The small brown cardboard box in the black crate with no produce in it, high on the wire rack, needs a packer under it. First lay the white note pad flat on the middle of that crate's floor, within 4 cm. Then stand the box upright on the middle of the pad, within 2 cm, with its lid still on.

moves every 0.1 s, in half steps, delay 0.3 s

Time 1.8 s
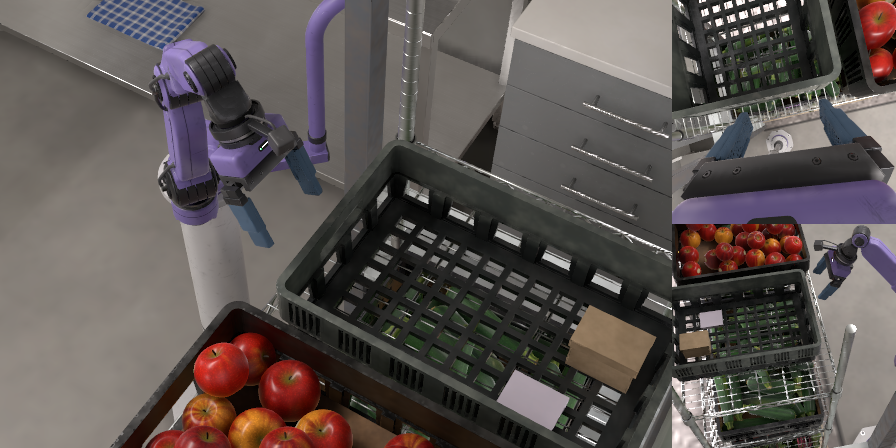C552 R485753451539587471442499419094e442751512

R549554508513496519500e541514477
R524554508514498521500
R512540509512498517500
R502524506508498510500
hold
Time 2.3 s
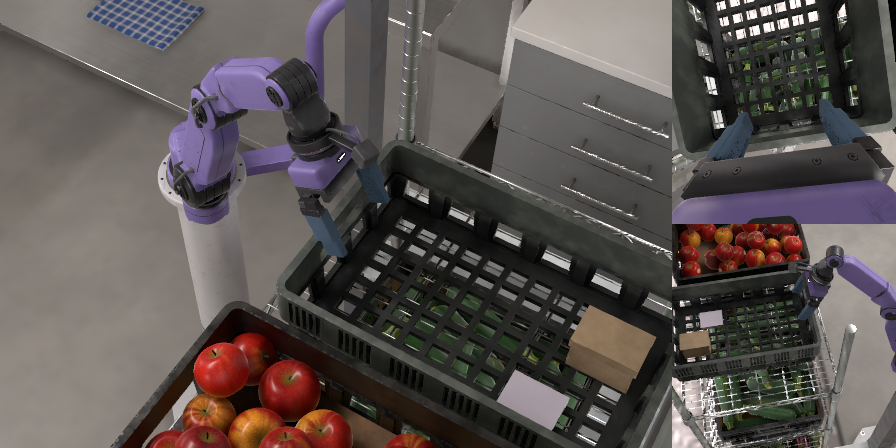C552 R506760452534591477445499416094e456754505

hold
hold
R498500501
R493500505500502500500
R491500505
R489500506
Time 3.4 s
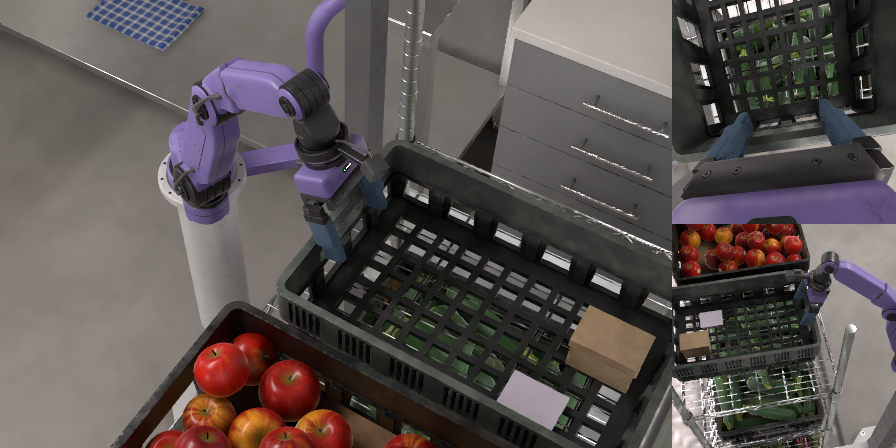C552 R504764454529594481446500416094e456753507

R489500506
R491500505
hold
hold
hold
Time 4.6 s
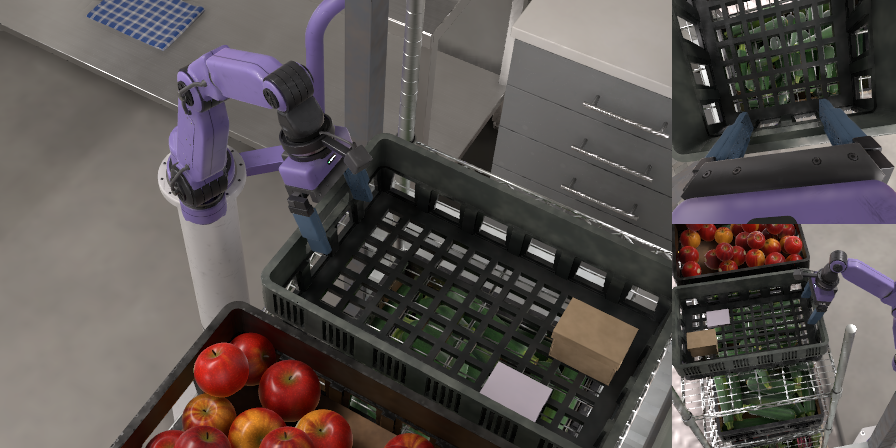C552 R499764458529594481446500416094e450751512

R447500536
R447500536
R448500533
R451500530
R462500524
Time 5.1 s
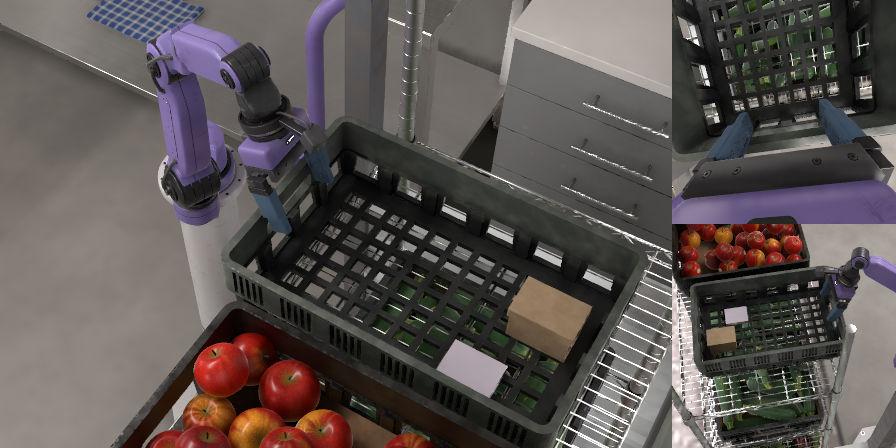C552 R485764467529594481446500416094e438749524

R472500518
R486500509
hold
hold
R512504487499500498500
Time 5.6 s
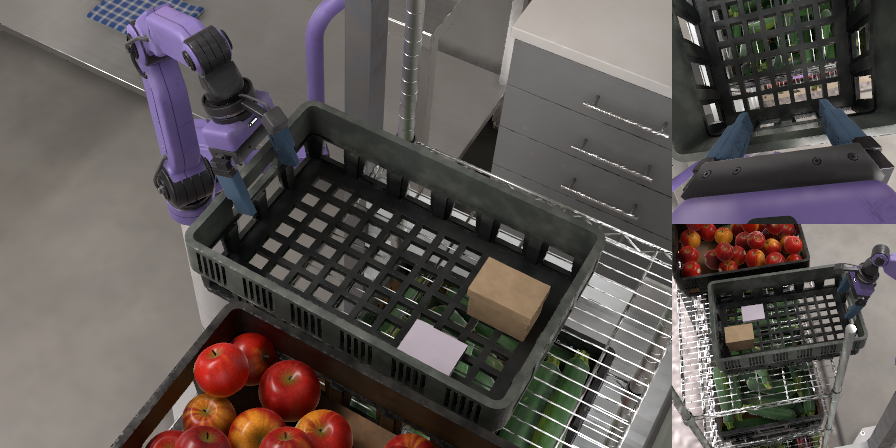C552 R474764474529594481446500416094e430749533

R526508472496502495500
R543512453494502489500
R557514439491502486493
R565516432490502484500
R568518429490502484489
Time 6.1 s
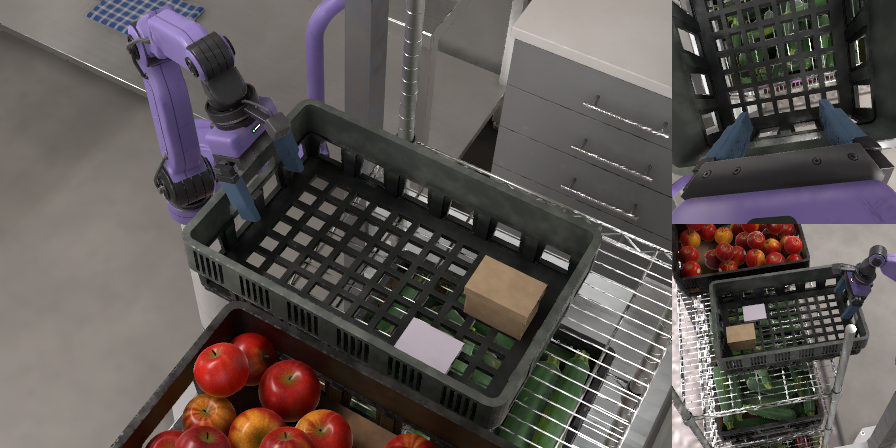C552 R477766470531593479445500417094e431749532

R568518427488504485500
R568518429488504485495e523504458
R568516429488502483500
R568516427488502483497
R570516427488502485500
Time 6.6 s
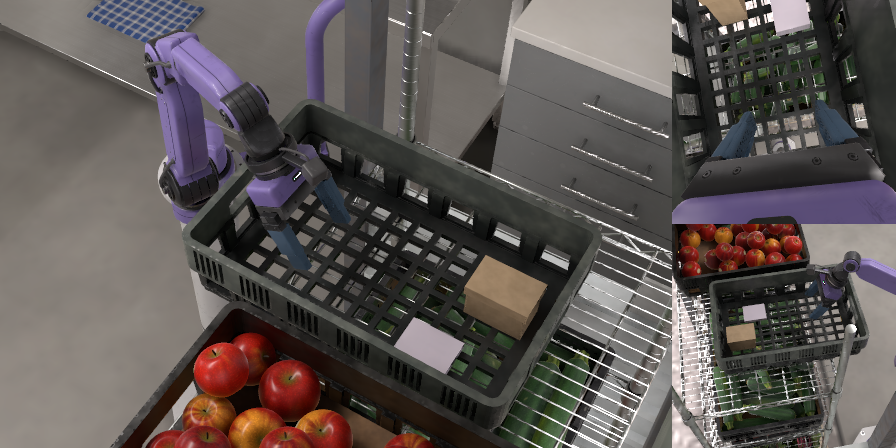C552 R495770451543586470443500418078e438749522

R568518427488502485500
R565516431488504485500
R560514434488504485500
R547512447492502488500
R533508463495500491500
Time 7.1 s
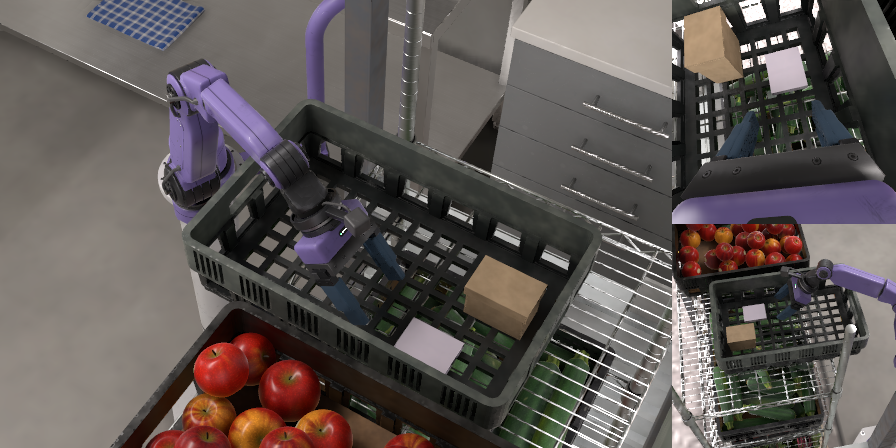C552 R513775432553575461441500419075e447752510

R519504481496500495500
R506500494
hold
hold
R501508502
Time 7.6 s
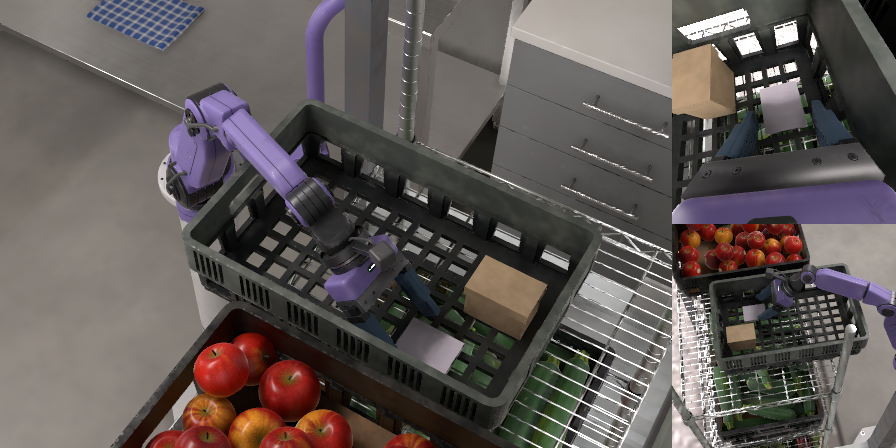C552 R522778421558569457440500420075e454755501

R501516502
R501514502499500498500
R503510501
hold
hold
R500500500500500500478
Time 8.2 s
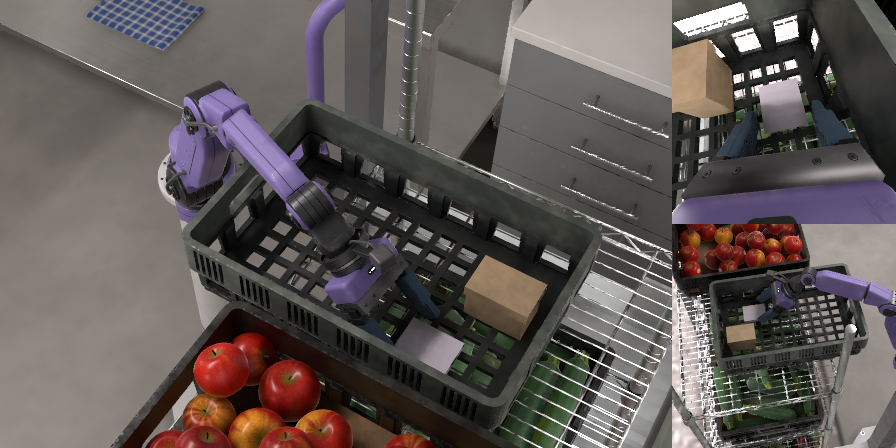C552 R522780422559568456440500420075e453755502

hold
hold
hold
hold
hold
hold
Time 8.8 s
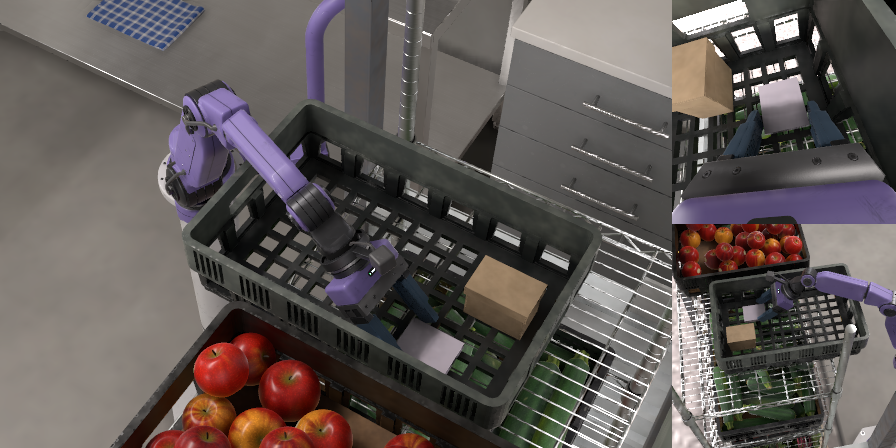C552 R523781422559568456440500420061e453755502

R500500500500500500492
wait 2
R495490510
R490480525
R484472544
R478472557500498500500
R472482569500496500500
R469496575500496500500
R471506574500496500500e449488558
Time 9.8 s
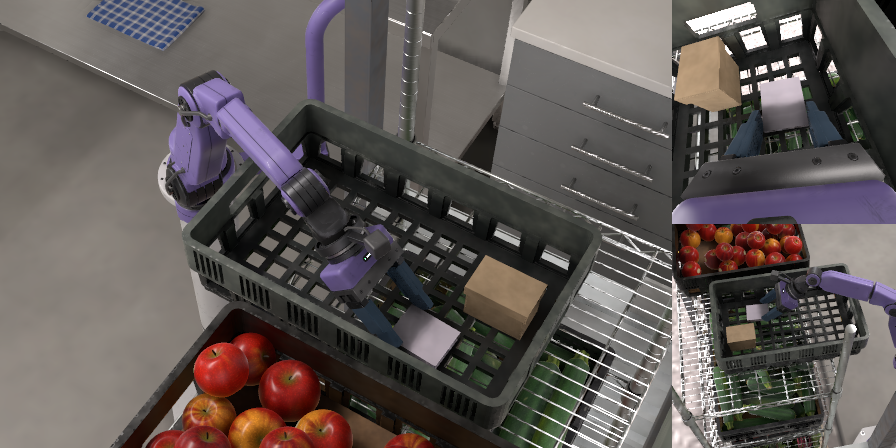C552 R521777427559568456440500420061e451753507

R472512565
R479514550501498502500
R486512533
R495508517
R499502504
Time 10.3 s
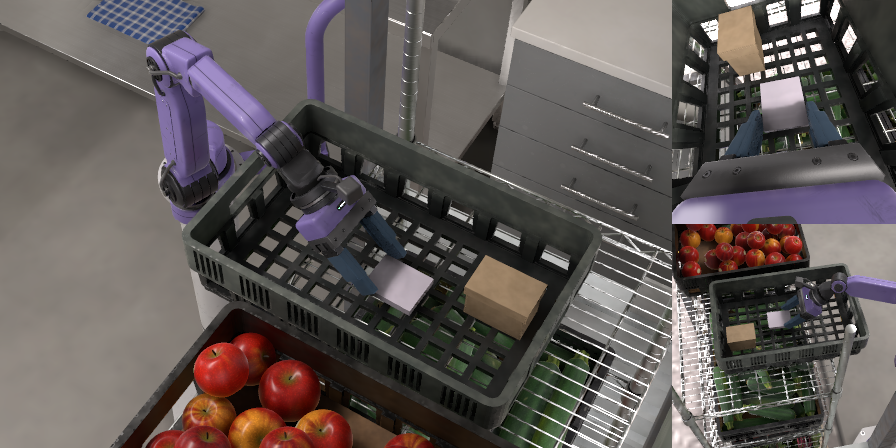C552 R513776446560568458443500418061e438749523

hold
hold
R500508500
R498514501
R498514501
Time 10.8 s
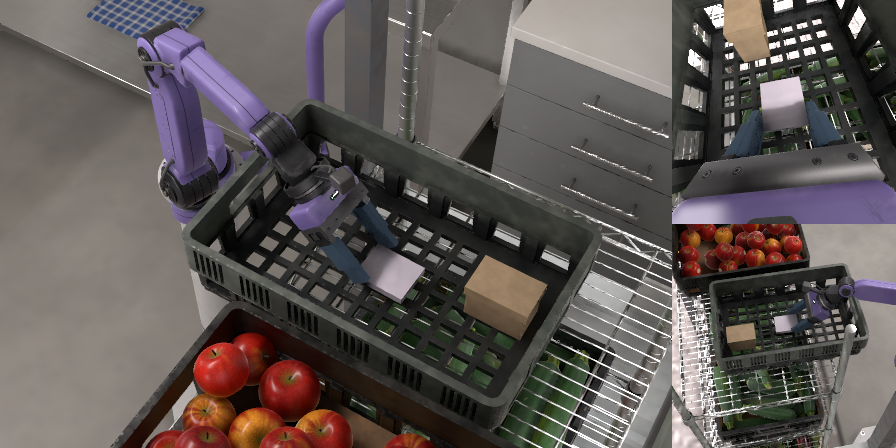C552 R511778450560568458443500418061e435749527

R500510500500500500516
R500506500
hold
hold
hold
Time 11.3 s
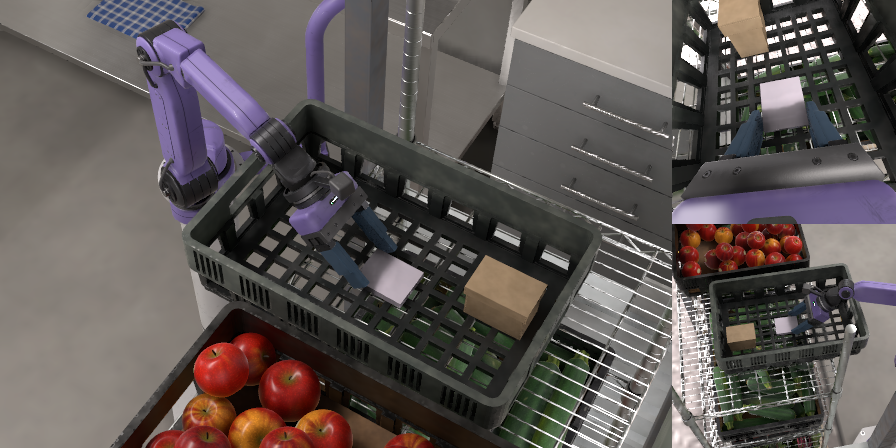C552 R511781450560568458443500418061e435749527

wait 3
R510488492
R523476486499498498497
R538472482
R552474479499498498500
R569486480
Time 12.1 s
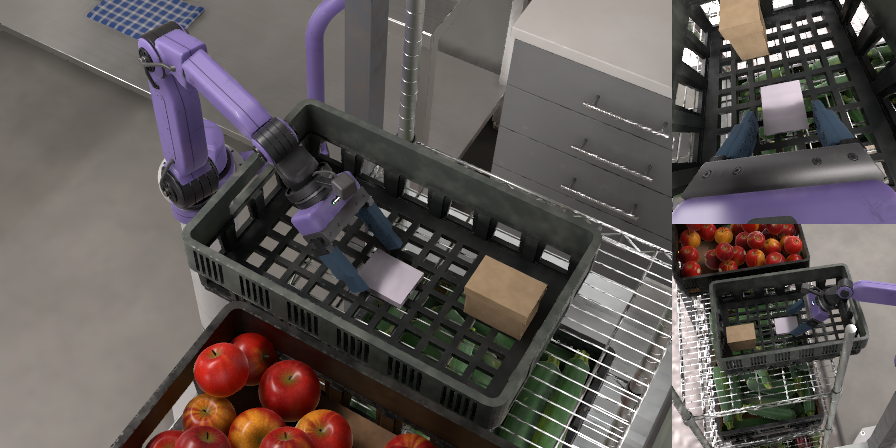C552 R512779449560568458443500418077e436749526

R580496480499498498500
R581506484
R574512487499498498500
R557510488499498498500
R539506490
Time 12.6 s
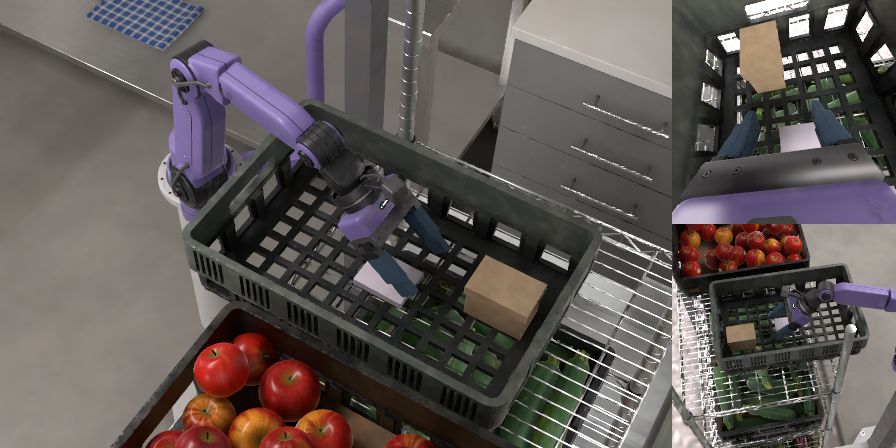C552 R530775444562567459445500417074e448750517

R520504497
hold
hold
R500500500500498500500
hold
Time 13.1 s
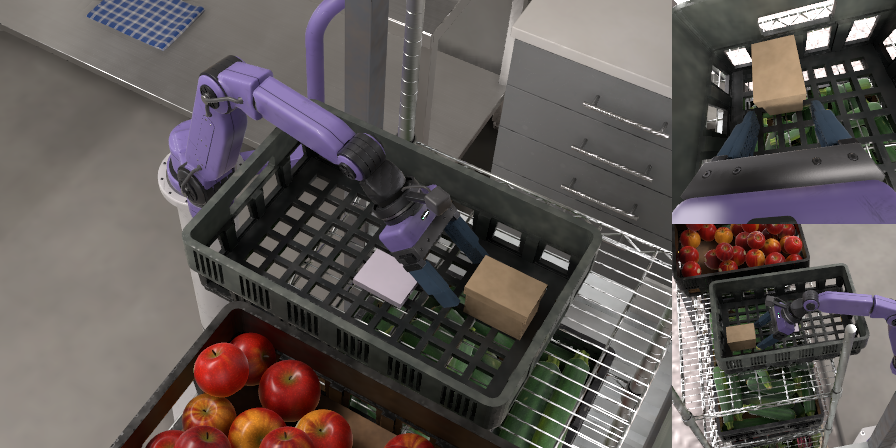C552 R541777442563567460446501416074e459752512

hold
R510508492
R519514487498502501496
R517514488
R512510492500500500496
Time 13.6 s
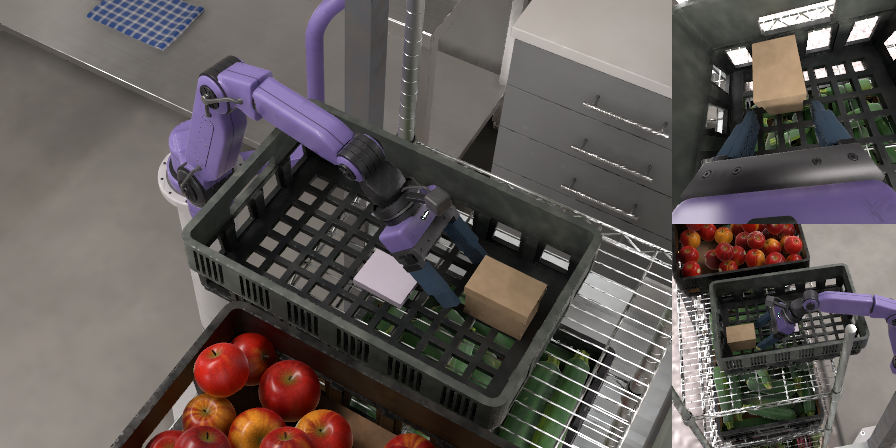C552 R541777442563567460446501416074e458752511

R504506494
R501502497500500500497
hold
R500500500500500500496
hold
